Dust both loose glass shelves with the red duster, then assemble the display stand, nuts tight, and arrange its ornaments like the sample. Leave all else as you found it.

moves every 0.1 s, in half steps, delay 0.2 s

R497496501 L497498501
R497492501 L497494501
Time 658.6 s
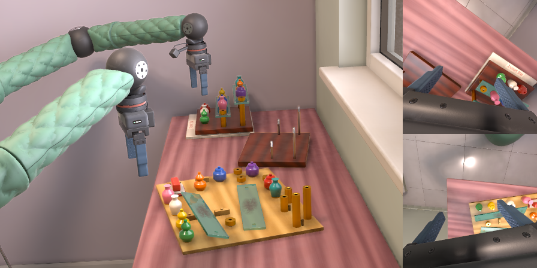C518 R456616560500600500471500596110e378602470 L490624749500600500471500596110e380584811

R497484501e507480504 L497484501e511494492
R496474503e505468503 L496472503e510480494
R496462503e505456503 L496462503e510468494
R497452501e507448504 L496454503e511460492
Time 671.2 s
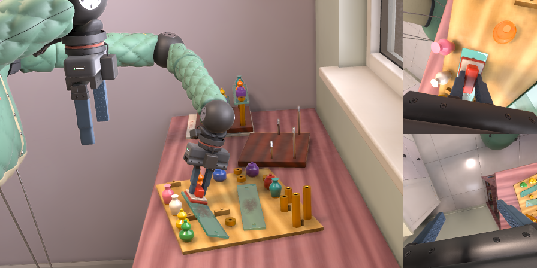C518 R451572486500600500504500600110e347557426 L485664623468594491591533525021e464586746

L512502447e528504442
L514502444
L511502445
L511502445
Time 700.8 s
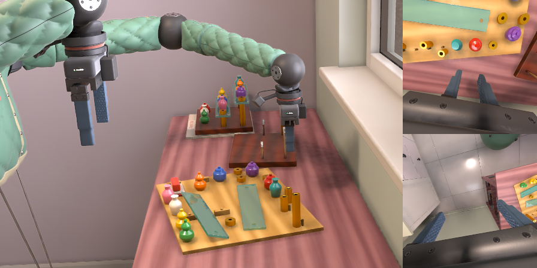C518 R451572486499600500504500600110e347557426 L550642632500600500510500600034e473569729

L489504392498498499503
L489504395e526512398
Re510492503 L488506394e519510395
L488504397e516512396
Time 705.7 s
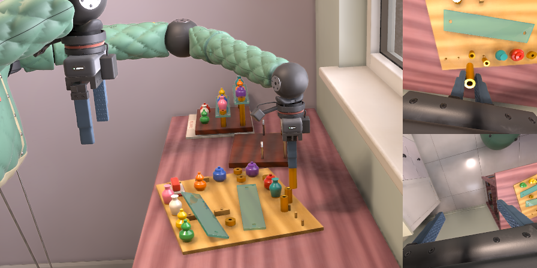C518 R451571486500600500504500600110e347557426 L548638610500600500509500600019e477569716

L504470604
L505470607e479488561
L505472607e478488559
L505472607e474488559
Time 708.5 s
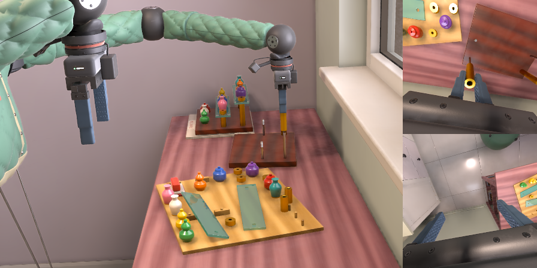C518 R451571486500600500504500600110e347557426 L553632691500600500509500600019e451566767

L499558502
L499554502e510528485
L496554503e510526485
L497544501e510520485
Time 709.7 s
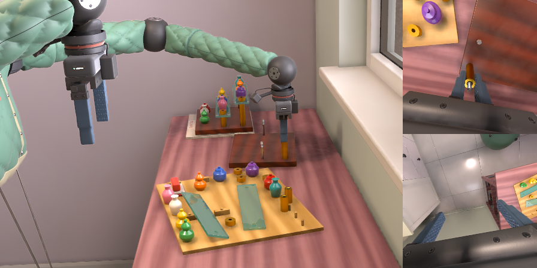C518 R451572486500600500504500600110e347558426 L553653691500600500509500600018e452575766

hold
L499498502500500500516
hold
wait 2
L496482503
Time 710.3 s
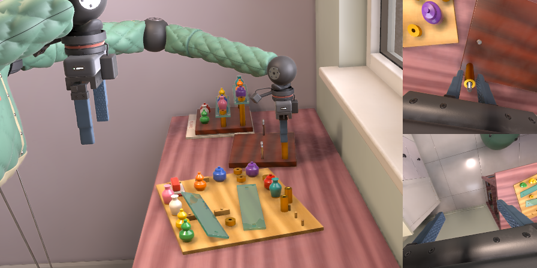C518 R451572486500600500504500600110e347558426 L553653691500600500509500600034e453575765

L496456503
L497426501
L496408498e505464496
L495424475
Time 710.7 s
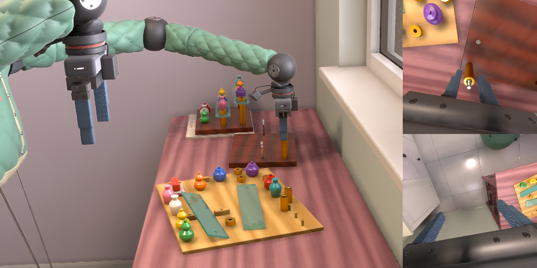C518 R451572486500600500504500600110e347558426 L553647691500600500509500600034e452572767

L490462436
L487500405500500500500
L483520394e543512439
L483526394e543516435
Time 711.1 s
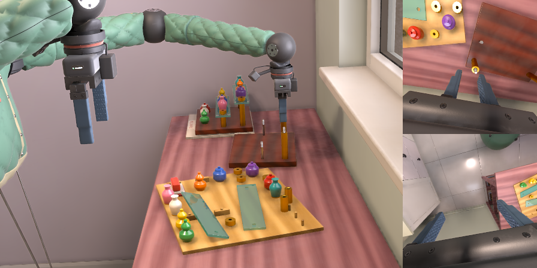C518 R451571485500600500504500600110e347558426 L551636678500600500509500600034e456568762

L484526397e542516432
L482526396e542520427
L483526394e544520421
L485526395
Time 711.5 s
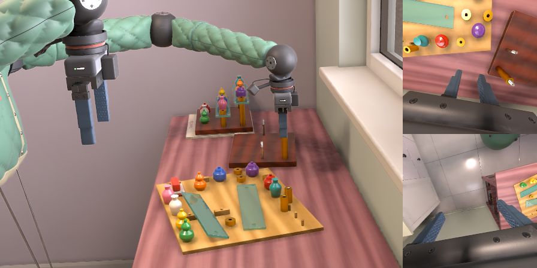C518 R451572486499600500504500600110e347558426 L549641658500600500509500600034e464570749

L483526394
L484526397
L483526394500498500500e533524411
L483526394e534518405
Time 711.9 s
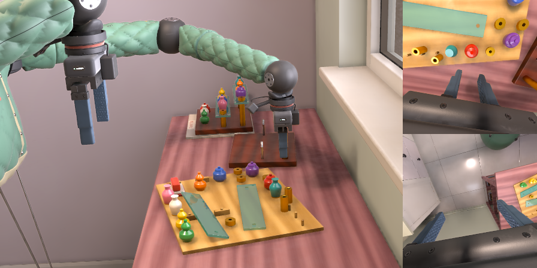C518 R451572485500600500504500600110e347557426 L545647635500600500509500600034e471575734

Re508490502 L484524397e529518407
L486522407
L490514429
L492510460
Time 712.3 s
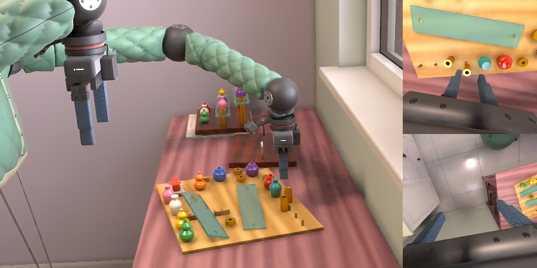C518 R451572485499600500504500600110e347557426 L542654613500600501508499600034e476577717

L495502484498500499500
hold
hold
hold
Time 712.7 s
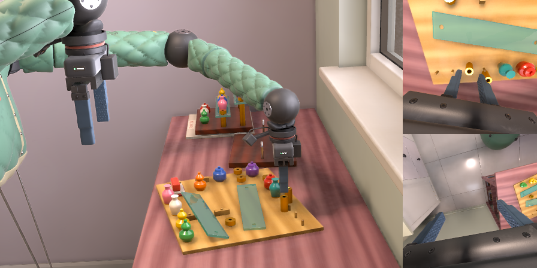C518 R451572486500600500504500600110e347557426 L541656605500600500508500600034e477579713

L497514501
L497530501
L499536502
L501528503e501520480
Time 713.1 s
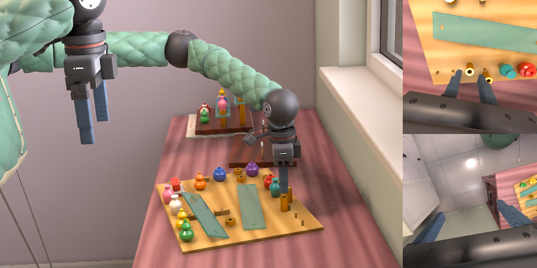C518 R451572486500600500504500600110e347557426 L541658604500600500508500600034e477581712

L496524503e502512483
L496518503e502514483
hold
hold
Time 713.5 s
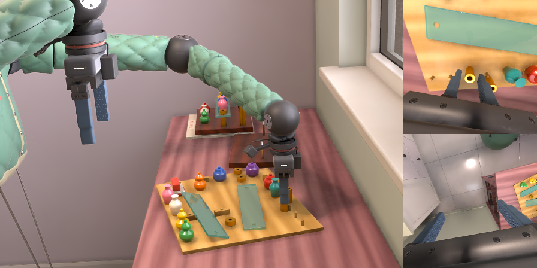C518 R451572486500600500504500600110e347557426 L541665605500600500508500600034e477584712

hold
L497498501500500500480
hold
hold
hold
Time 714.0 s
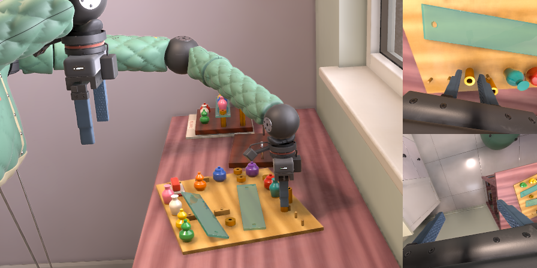C518 R451572486500600500504500600110e347557426 L541666605500600500508500600034e477584711

hold
hold
L498486504
L498466504
L499448502
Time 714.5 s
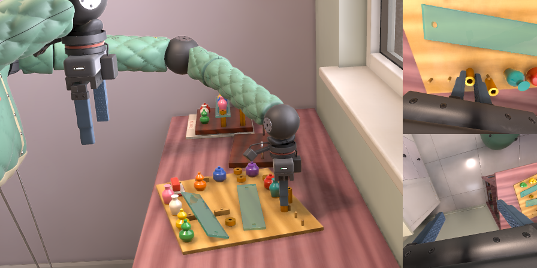C518 R451572486500600500504500600110e347557426 L541666605500600500508500600018e477583712

L497442501
L497454501
L499476502
hold
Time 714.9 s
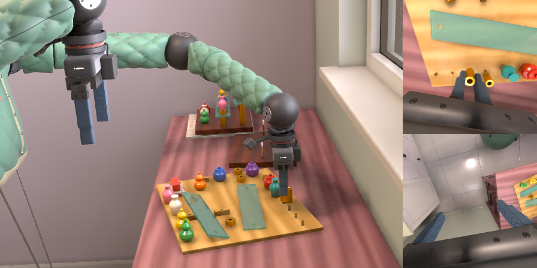C518 R451572486500600500504500600110e347557426 L541656605500600500508500600018e477579713

hold
hold
L497476514e501490498
L498458533e499480515
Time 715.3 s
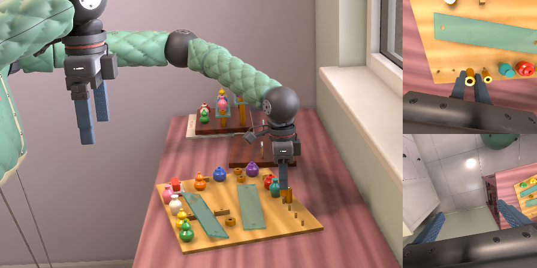C518 R451572486500600500504500600110e347557426 L541654605500600500508500600018e477579713

L499462567e489484542
L497480596e482496565
L500486613e474496575
L499496614e474502572
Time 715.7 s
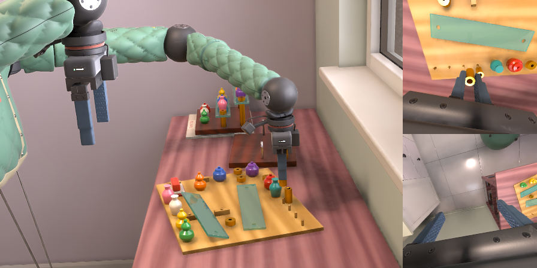C518 R451571485500600500504500600110e347556426 L541648614500600500508500600018e474574724

L502486609
L497494609
L500486608
L499490610e464496565
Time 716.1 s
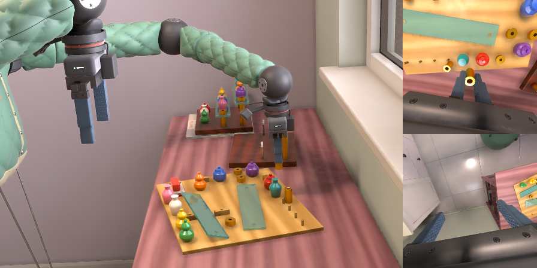C518 R451572486500600500504500600110e347557426 L542647641500600500508500600018e467573743

Re509492500 L500492613e466494561
L499490610e463498557
L498492612e461504557
L502486609e461496554
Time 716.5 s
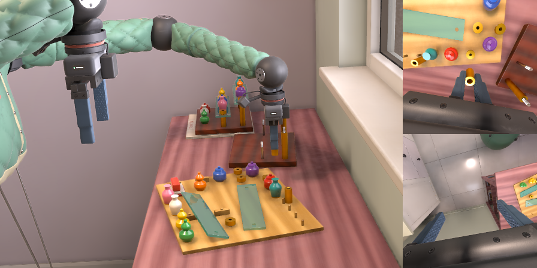C518 R451572486499600500504500600110e347557426 L542646664500600500508500600018e458572758

L499492610e463500549
L499488610e462496546
L500488608e462500543
L499490610e463498540
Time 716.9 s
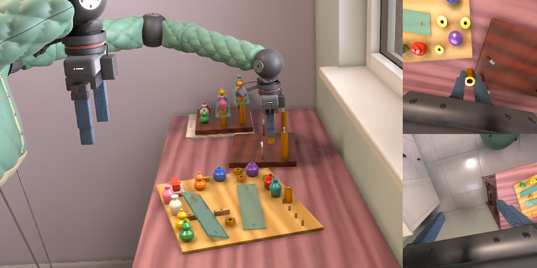C518 R451572486500600500504500600110e347558426 L542644688500600500508500600018e448571772

L499492610e462500539
L499490610e464502535
L499490610e465502532
L501490611e470498527
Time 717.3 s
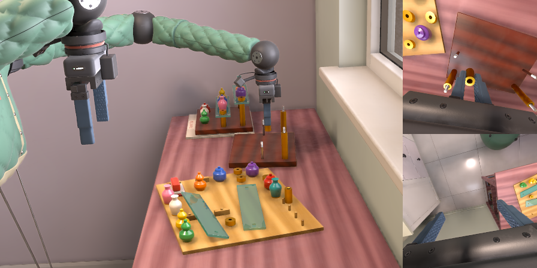C518 R451572486500600500504500600110e347558426 L542642708500600500508500600018e438570782

L500492608e472498524
L500490608e473502522
L500488608e474502520
L497498600e481504515
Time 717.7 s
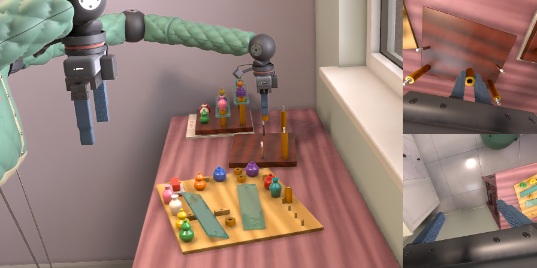C518 R451571486500600500504500600110e347557426 L542641732500600500508500600018e429569789

L498514569
L498530533
L498522508
L499508502
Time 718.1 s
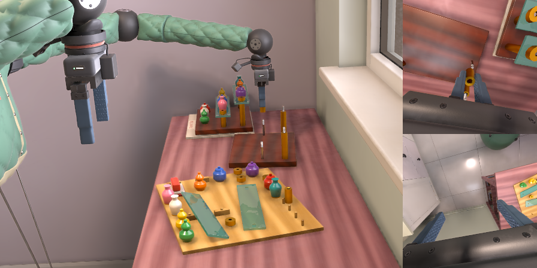C518 R450571486500600500504500600110e347557426 L543643749500600500508500600018e424570793

hold
hold
hold
hold
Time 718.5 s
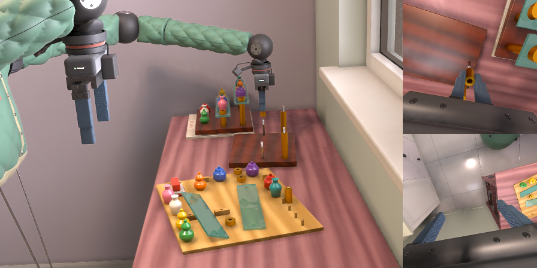C518 R451571486500600500504500600110e347558426 L543645750500600500508500600018e424570793

L498498499
hold
L498496499
hold
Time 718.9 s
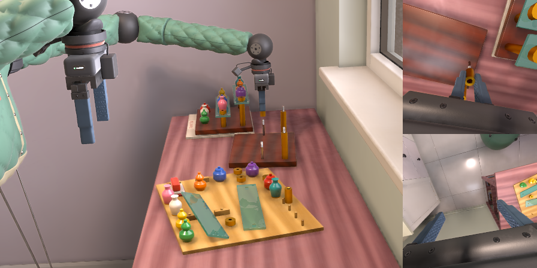C518 R451571486500600500504500600110e347557426 L543645750500600500508500600018e424571793

hold
hold
L497508501
L497516501
L497518501
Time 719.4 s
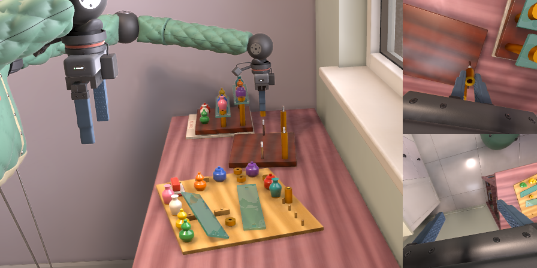C518 R451571486500600500504500600110e347557426 L543645750500600500508500600018e424571793

L500518500
L497528501
L497540501
L497548501e513516489
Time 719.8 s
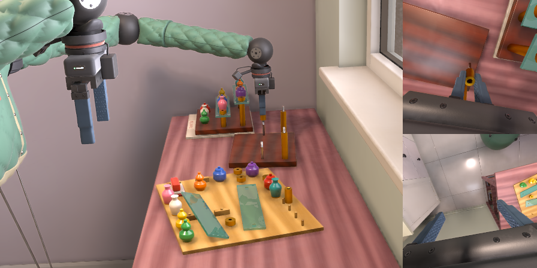C518 R451571486500600500504500600110e347557426 L543650750500600500508500600018e425573792

L499548502e516516486
L497538501
L498526499
hold
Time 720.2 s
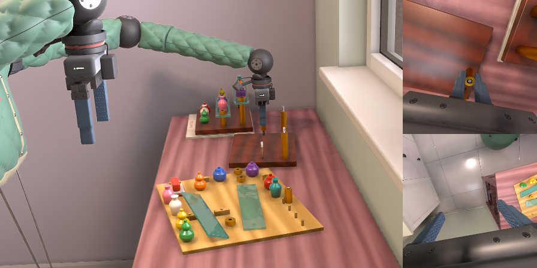C518 R451571486500600500504500600110e347557426 L543660750500600500508500600018e426576791

hold
hold
hold
L497498501500500500516
hold
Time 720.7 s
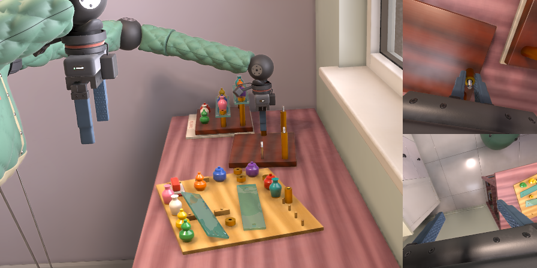C518 R451571486500600500504500600110e347557426 L543663750500600500508500600018e426576791

hold
hold
L500484500
L500460500
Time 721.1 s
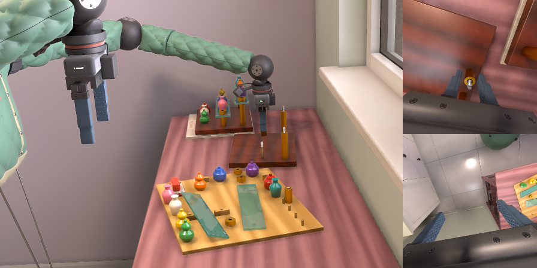C518 R451571486500600500504500600110e347557426 L543663750500600500508500600034e426576791

L497432501
L497408501e499470502
L497400494e503466499
L499396481e507468495
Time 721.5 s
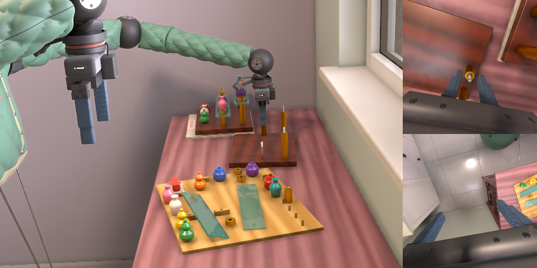C518 R451571486500600500504500600110e347558426 L543653750500600500508500600034e425572792

L499424454e522480484
L501462421e540492471
L501496399e545500465
L502510393
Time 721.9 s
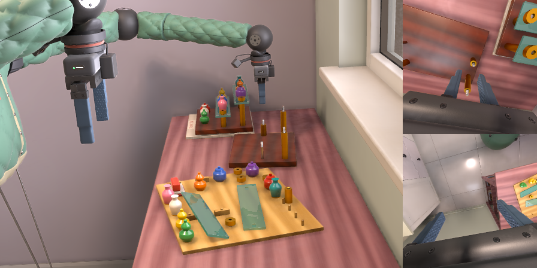C518 R450571486500600500504500600110e347557426 L543635743500600500508500600034e427567791

L501514394
L499516394
L500516396e552508453
L500516396e555508447
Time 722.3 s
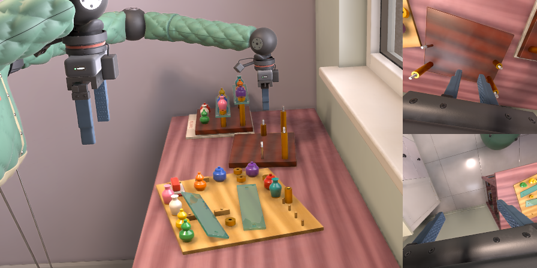C518 R451572486499600500504500600110e347557426 L543638717500600500508500600034e436569784

L500516396498498499500e557510444
L502516397
L501518399
L502514397
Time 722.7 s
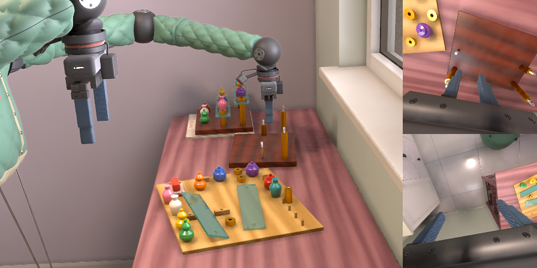C518 R451572486500600500504500600110e347558426 L544642697500600500507500600034e446570774

L500516396e554514431
L499516394e554512427
L500514396e554514422
L501516399e549516424
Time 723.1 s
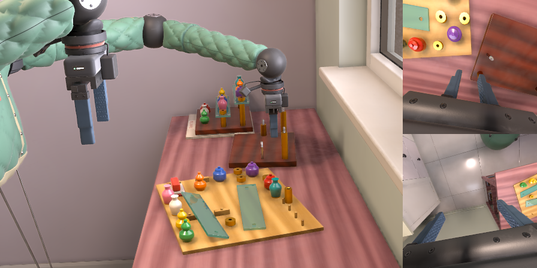C518 R451571486500600500504500600110e347557426 L544646674500600500507500600034e456572761

L501514399e550514418
L502514397
L501516399500500500503
L500516396
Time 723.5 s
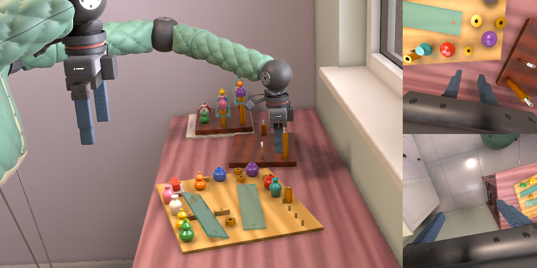C518 R451572486500600500504500600110e347557426 L545649652500600500507500600034e465574746

L500514396e540516406
L499514398e536514406
L502510415e527516417
L498508438e522514432
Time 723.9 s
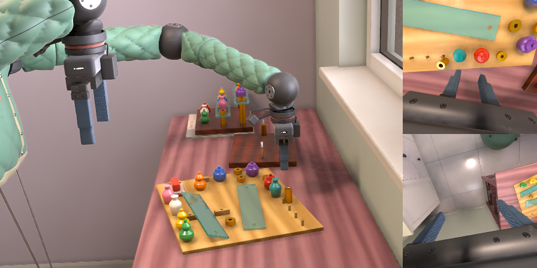C518 R451572486500600500504500600110e347558426 L546654629500600500507500600037e473577728

L498504465e511514458
Le508510472
L500496500
hold
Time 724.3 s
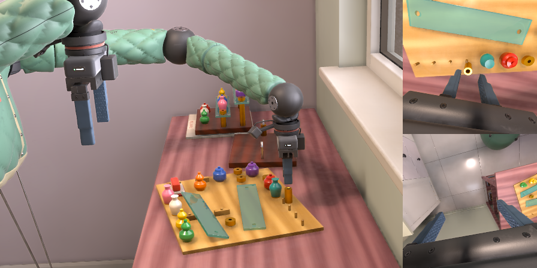C518 R451571486500600500504500600110e347557426 L546655617500600500507500600037e475578721

hold
L497514501
L497530501
L496536503
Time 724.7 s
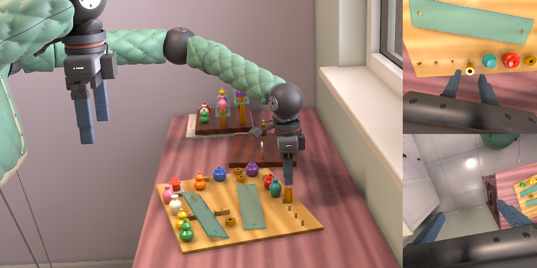C518 R451571486500600500504500600110e347557426 L546656617500600500507500600037e475579720

L496530503
L497524501
L497518501
L497508501
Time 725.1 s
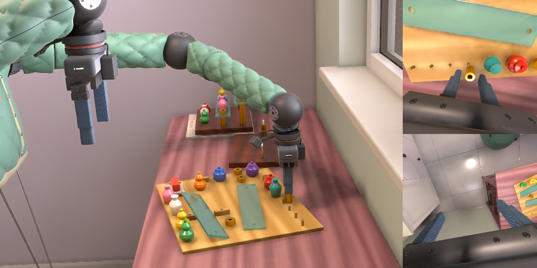C518 R451572486500600500504500600110e347557426 L546663617500600500507500600037e475583720

hold
hold
L498498504500500500477
hold
hold
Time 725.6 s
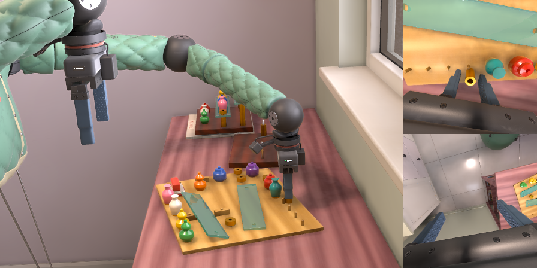C518 R451572486500600500504500600110e347557426 L546665617500600500507500600037e475584719

hold
hold
hold
L497484501
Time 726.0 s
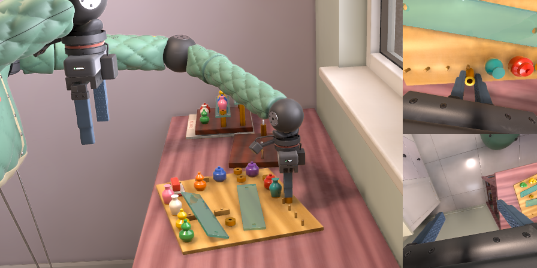C518 R451572486500600500504500600110e347557426 L546666617500600500507500600019e475584719

L497464501
L499448502e506476489
L499442502
L499454502
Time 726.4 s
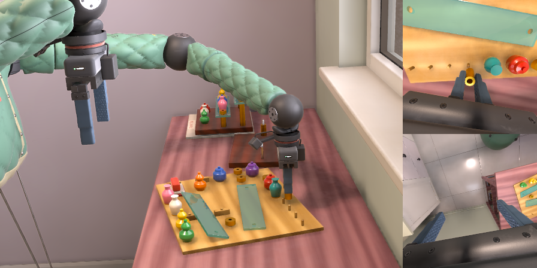C518 R451572486500600500504500600110e347557426 L545660617500600500507500600019e475581720

L496478503
hold
hold
hold
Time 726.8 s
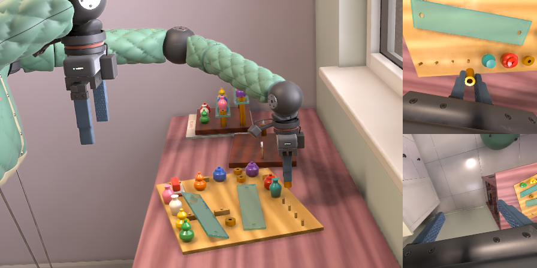C518 R451572486500600500504500600110e347557426 L545654617500600500507500600019e475578721

hold
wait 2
L498496504
hold
hold
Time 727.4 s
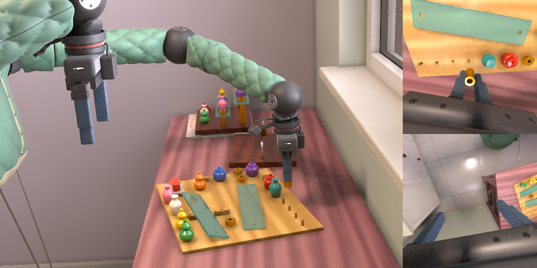C518 R451572486500600500504500600110e347557426 L545654617500600500507500600019e475578721

hold
L497472505
L495448513
L491442543
L487458572e482482552
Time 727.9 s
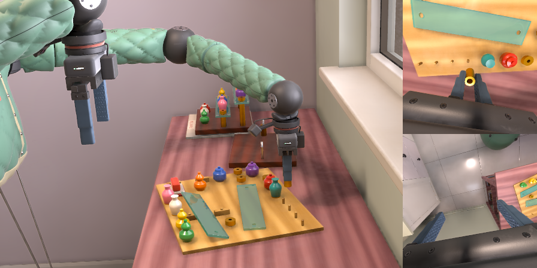C518 R451572486499600500504500600110e347557426 L545651618500600500507500600019e475575723

L487474595e477486565
L486484604e470492570
L485494603e470504566
L486488601e465496567
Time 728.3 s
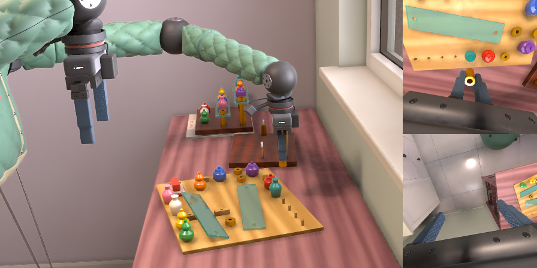C518 R450572486499600500504500600110e347558426 L543644636500600500507500600019e469572739

Re508498502 L484496600500500500500e461504565
L486488604e461500565
L484494604e461506561
L486486604e461498557
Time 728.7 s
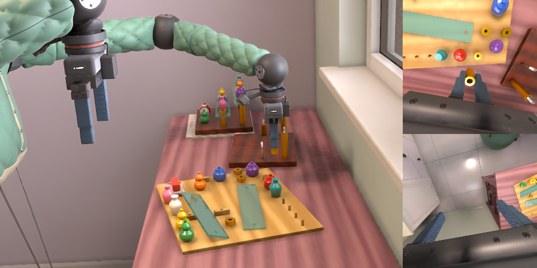C518 R451572486500600500504500600110e347558426 L540642655501600500507500600019e460571755

L485492603e461496554
L485492603
L486494601
L487498590
